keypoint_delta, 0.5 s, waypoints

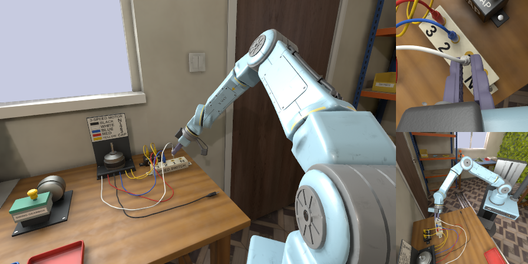R -104 354 740, -65 76 5, 7 0 100, 10. Base. Camera 431, -1 35 94, 100 3 0

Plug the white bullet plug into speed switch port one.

R496507502500499503499500494 B500500500
